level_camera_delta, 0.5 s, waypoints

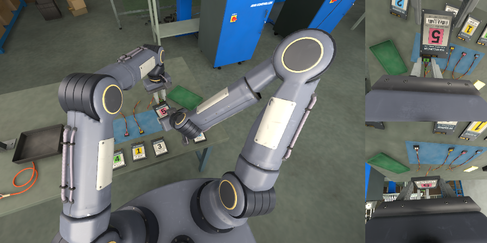R -69 561 403, -40 66 64, -85 0 -52, 69. L -105 554 498, 1 100 -4, -86 -1 -51, 23. Camera 744, 0 83 55, 100 0 0

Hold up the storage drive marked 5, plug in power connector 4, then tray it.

R499498504501500500490 L507503490497500498478
